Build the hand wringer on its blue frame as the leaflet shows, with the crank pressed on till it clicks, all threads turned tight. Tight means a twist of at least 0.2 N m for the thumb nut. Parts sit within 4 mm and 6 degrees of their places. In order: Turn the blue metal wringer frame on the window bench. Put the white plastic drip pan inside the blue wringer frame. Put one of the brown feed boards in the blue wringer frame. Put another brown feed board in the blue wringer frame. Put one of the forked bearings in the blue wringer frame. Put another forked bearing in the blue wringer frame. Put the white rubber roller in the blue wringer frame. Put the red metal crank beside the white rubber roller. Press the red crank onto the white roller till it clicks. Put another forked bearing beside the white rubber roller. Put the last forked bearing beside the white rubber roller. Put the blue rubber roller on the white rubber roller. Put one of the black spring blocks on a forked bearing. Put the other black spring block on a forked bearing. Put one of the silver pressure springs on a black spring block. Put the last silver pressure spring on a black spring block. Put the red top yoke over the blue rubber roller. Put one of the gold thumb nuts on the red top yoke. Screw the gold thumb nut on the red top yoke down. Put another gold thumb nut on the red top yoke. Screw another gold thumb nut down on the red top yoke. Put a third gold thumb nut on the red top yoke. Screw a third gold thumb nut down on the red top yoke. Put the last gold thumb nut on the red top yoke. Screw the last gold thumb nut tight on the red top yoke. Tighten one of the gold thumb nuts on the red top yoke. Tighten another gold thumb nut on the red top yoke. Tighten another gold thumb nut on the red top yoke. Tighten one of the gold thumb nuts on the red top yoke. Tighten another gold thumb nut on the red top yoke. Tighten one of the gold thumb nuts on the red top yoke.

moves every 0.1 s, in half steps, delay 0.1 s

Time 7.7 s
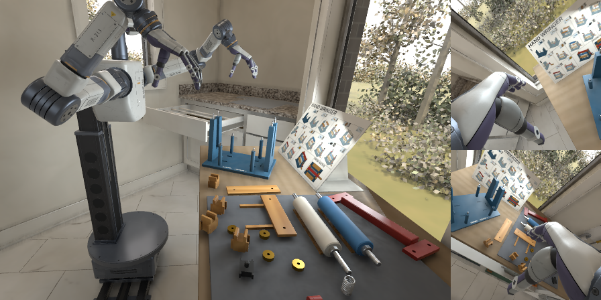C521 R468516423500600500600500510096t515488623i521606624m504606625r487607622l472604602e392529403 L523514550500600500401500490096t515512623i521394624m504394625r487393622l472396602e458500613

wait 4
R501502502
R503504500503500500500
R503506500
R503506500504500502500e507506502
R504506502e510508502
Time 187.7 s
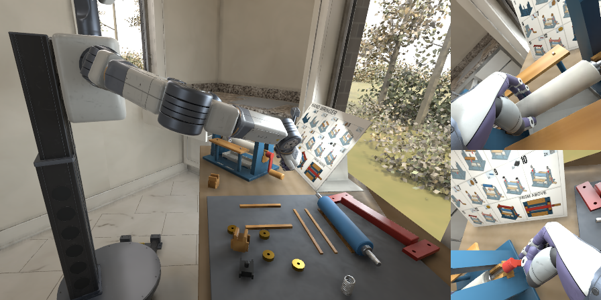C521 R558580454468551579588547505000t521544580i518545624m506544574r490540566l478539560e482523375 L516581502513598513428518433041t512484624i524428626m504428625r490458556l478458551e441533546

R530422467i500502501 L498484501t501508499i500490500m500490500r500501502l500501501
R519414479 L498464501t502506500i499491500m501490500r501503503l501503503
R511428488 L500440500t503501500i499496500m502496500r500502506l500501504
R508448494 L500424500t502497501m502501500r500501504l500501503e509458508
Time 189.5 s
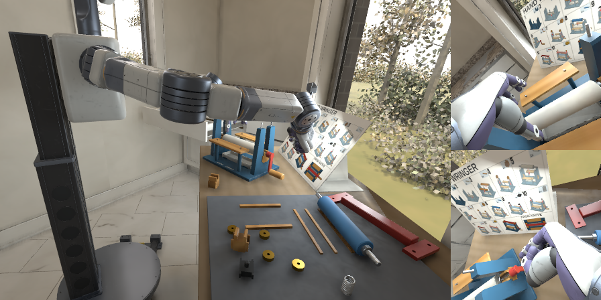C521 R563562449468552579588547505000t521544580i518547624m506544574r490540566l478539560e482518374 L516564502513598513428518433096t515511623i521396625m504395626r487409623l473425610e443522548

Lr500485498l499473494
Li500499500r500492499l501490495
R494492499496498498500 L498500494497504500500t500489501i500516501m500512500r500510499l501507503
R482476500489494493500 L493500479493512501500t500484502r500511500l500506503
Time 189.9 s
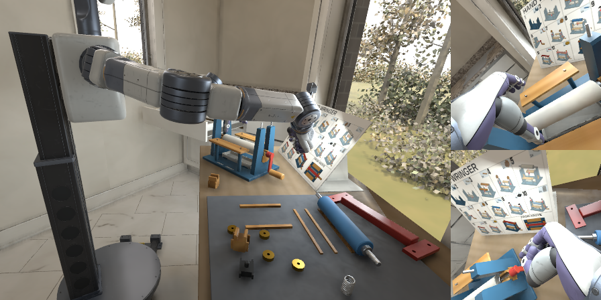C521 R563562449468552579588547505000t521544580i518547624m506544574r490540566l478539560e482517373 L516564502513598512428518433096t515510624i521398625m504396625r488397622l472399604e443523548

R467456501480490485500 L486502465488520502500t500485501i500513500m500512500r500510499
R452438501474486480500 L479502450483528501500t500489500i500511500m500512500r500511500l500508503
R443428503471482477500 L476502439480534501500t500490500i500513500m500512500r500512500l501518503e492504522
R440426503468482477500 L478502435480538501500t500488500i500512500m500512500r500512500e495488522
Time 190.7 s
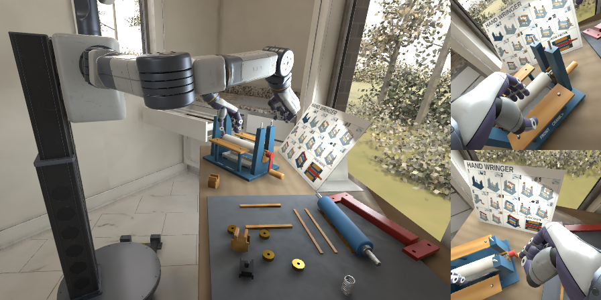C521 R544539448474584548596524510000t521544580i518547624m506544574r490540566l478539560e475508365 L508565480510598484406504466046t515485625i521424625m504423625r488422622l473421610e441524553

R440428505468482477500 L479504437478536502500t501482497i500509499m500505499r500502500e493510511
R440428505468482477500 L478506435478538502500t501493499i500503500m500502500e498498507
R439430504467482478500 L479506434478538502500t500503500i500497500m500499500e498496507
R439430504467480478500 L479508434478538502500
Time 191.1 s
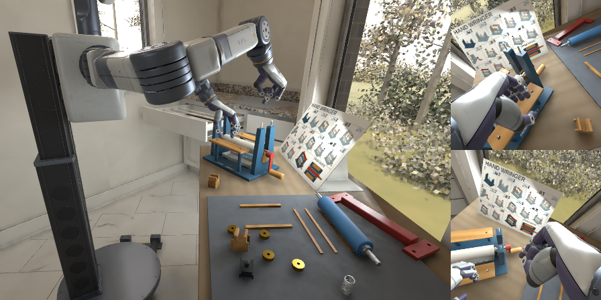C521 R533526448483595526598512518000t521544580i518547624m506544574r490540566l478539560e475505365 L504566467503595469401500489034t515476624i521428625m504426625r488424622l473422610e440525555

R440430503468482477500 L479514434478536502500
R441432504469482479500 L479524434478536502500
R450444502474484480500 L479542437480536501500
R461458503479488487500 L480566438480534501500
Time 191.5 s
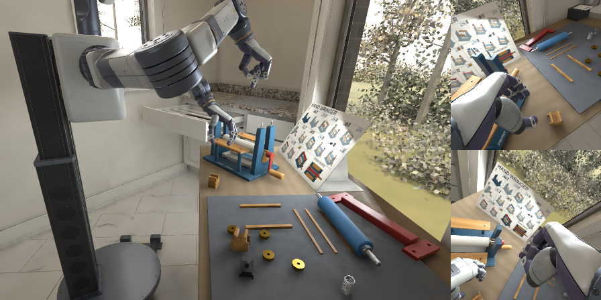C521 R522513448496600506596502527000t521544580i518547624m506544574r490540566l478539560e477502368 L499570454493590457401499514042t515482624i521425625m504424625r488424622l473422610e440531552

R477476501488494492500 L486586452483528501500
R490488500495496497500 L491596466488518502500
L496578485494510499500
L496544495
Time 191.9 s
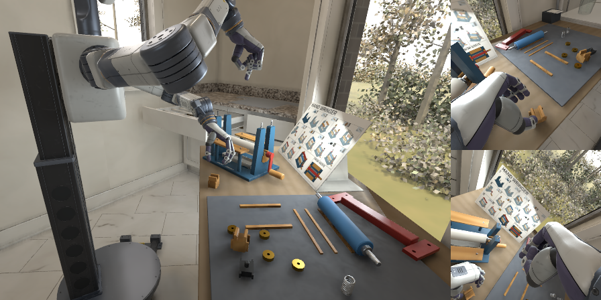C521 R520510448500600500595500531000t521544580i518547624m506544574r490540566l478539560e478500369 L497586447486586451404500528042t515482624i521425625m504424625r488424622l473422610e437542548

L500512500
hold
hold
L500516500
L500532500500498500500
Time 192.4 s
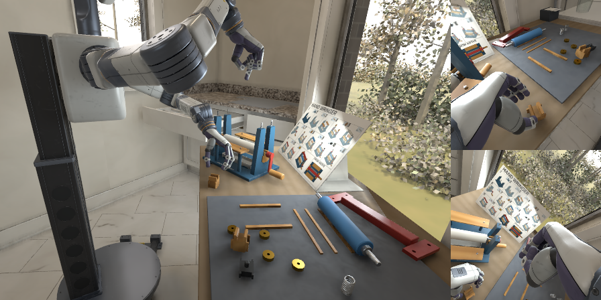C521 R519510448500600500595500531000t521544580i518547624m506544574r490540566l478539560e478500369 L497588447486586451404500528042t515482624i521425625m504424625r488424622l473422610e436543548

L498544501
L500542500
L500538500
L500532500
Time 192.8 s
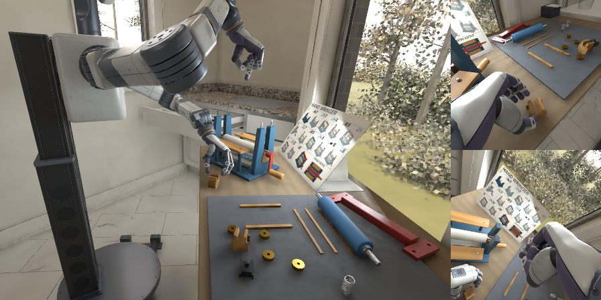C521 R519510448500600500595500531000t521544580i518547624m506544574r490540566l478539560e478500369 L497595446486586451404500527042t515482624i521425625m504424625r488424622l473422610e435548546

L500520500
hold
hold
hold
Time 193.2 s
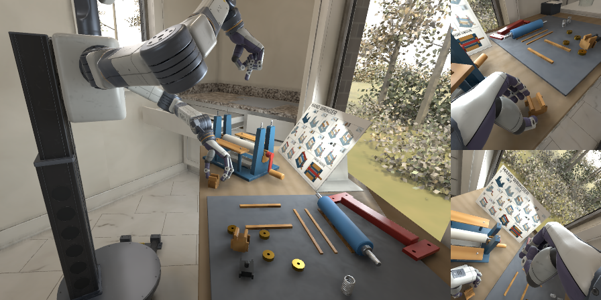C521 R519510448500600500595500531000t521544580i518547624m506544574r490540566l478539560e478500369 L497599446487586451404500527042t515482624i521425625m504424625r488424622l473422610e434549546

Lt506492500i500508500
hold
hold
Lt502497500
Lt501497500
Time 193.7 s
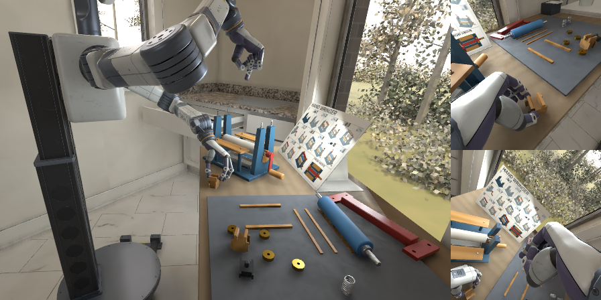C521 R519510448500600500595500531000t521544580i518547624m506544574r490540566l478539560e478500369 L497599446487586451404500527032t520475624i521432625m504424625r488424622l473422610e434549546

Lt501496500i501502500
Lt502497500i501503500
Lt503498500i501505500
Lt504498500i500506499
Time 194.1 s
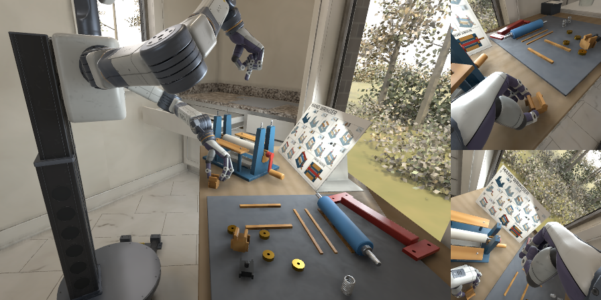C521 R519510448500600500595500531000t521544580i518547624m506544574r490540566l478539560e478500369 L497599446487586451404500527031t522474625i522432626m504424625r488424622l473422610e434549546

Lt504498500i499506499
Lt502497500i498505498
hold
hold
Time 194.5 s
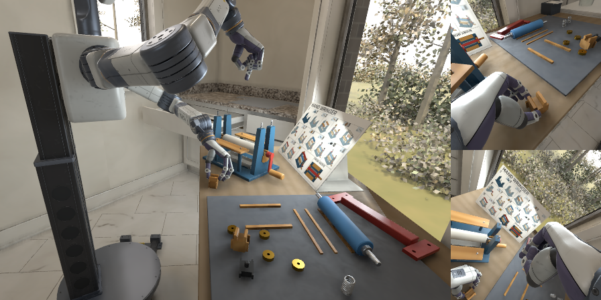C521 R519510448500600500595500531000t521544580i518547624m506544574r490540566l478539560e478500369 L497599446487586451404500527031t526476626i520435625m504424625r488424622l473422610e434549546

L500488500
L500474500
L500458500
L500452500
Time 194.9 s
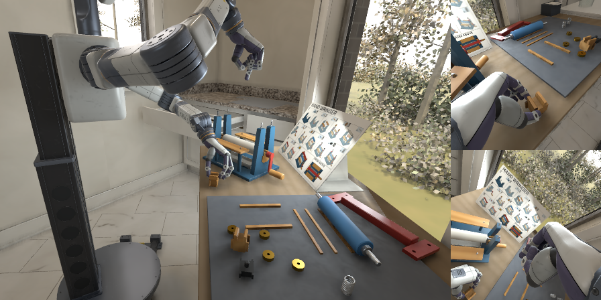C521 R520510448500600500595500531000t521544580i518547624m506544574r490540566l478539560e478500369 L497595446487586451404500527031t526476626i520435625m504424625r488424622l473422610e435547547

L500456500
L500464500
L500478500
hold
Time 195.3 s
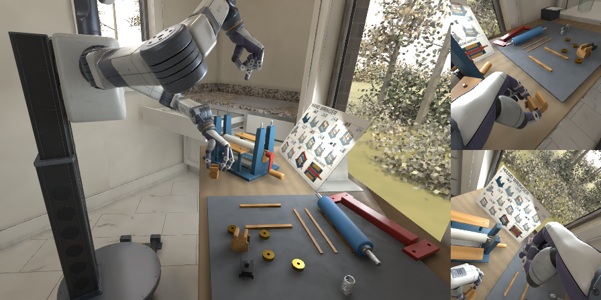C521 R519510448500600500595500531000t521544580i518547624m506544574r490540566l478539560e478500369 L497588447487586451404500527031t526476626i520435625m504424625r488424622l473422610e436545548

hold
hold
B500499500
B496491500
B490477499
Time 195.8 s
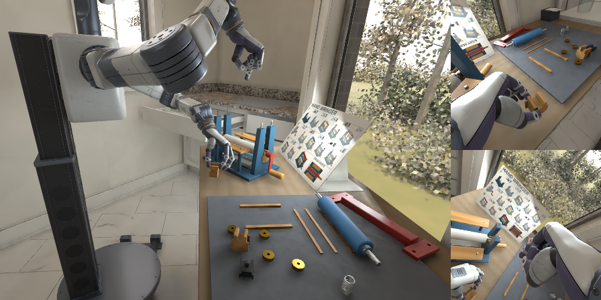C521 R520510448500600500595500531000t521544580i518547624m506544574r490540566l478539560e478500368 L497587446487586451404500527031t526476626i520435625m504424625r488424622l473422610e436544547

L499500496501500502500 B484463499
B481456499
B483459499
R502500499 B488470499
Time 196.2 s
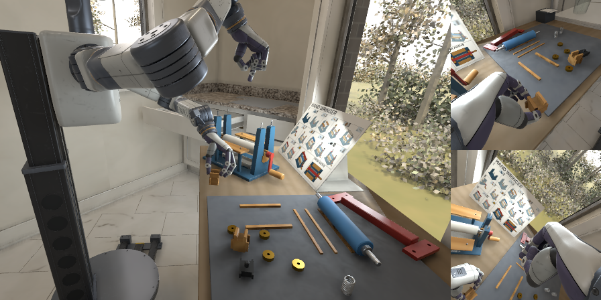C521 R521510427500600500595500530000t521544580i518547624m506544574r490540566l478539560e480500350 L499588426486586452404499527031t526476626i520435625m504424625r488424622l473422610e438544529

B494486500
hold
hold
hold
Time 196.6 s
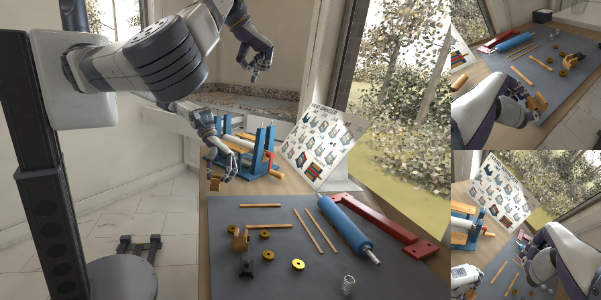C521 R522510426500600500595500530000t521544580i518547624m506544574r490540566l478539560e480500346 L499587424486586451404500527031t526476626i520435625m504424625r488424622l473422610e439544525

hold
hold
hold
hold
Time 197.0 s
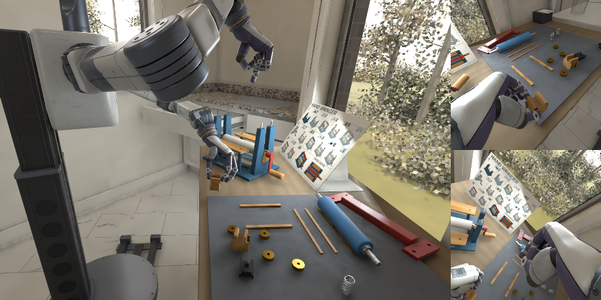C521 R522510425500600500595500530000t521544580i518547624m506544574r490540566l478539560e480500346 L499588424486586452404500527031t526476626i520435625m504424625r488424622l473422610e439544525

L500500503
hold
hold
hold
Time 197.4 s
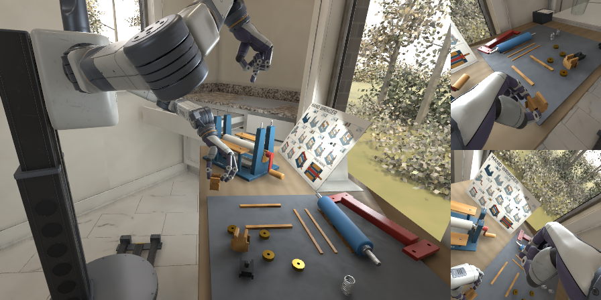C521 R522510425500600500595500530000t521544580i518547624m506544574r490540566l478539560e480500346 L499588424486586451404500527031t526476626i520435625m504424625r488424622l473422610e439544525

L505490481494500499500
L508484462490500498500
L509502451489500496500
L508530460489500496500
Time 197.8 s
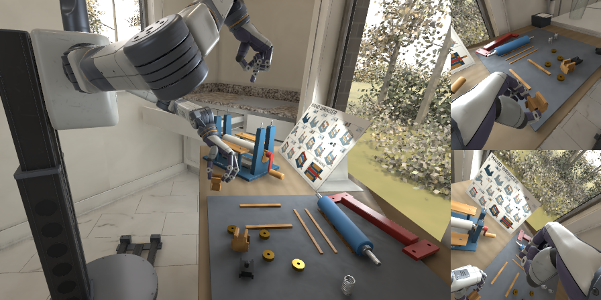C521 R522510426500600500595500530000t521544580i518547624m506544574r490540566l478539560e480500346 L500586418487584447404502527031t526476626i520435625m504424625r488424622l473422610e439545521

L505548475
L502546490
L500528500
hold
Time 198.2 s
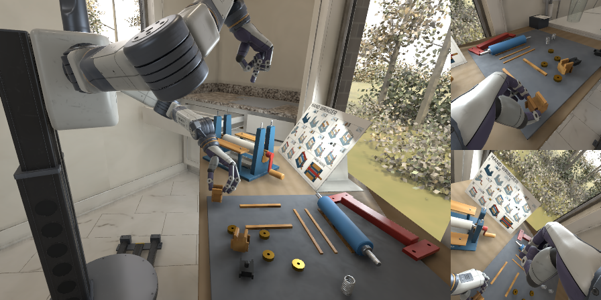C521 R522510425500600500595500530000t521544580i518547624m506544574r490540566l478539560e480500346 L501594415487582445404504527031t526476626i520435625m504424625r488424622l473422610e437550518

L500500500
L500500500
hold
L500504500500498500500
L500508500
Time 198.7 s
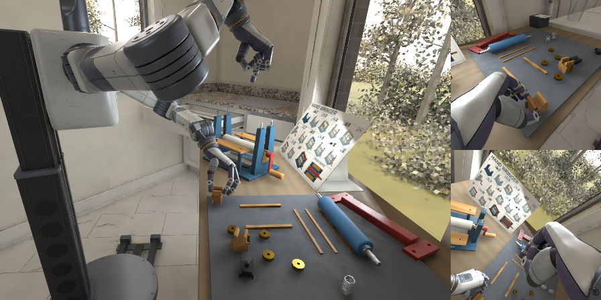C521 R522510425500600500595500530000t521544580i518547624m506544574r490540566l478539560e480500346 L501594415488583445404504527031t526476626i520435625m504424625r488424622l473422610e437551518

L498514501
L501516502497500500500
L501514502
hold
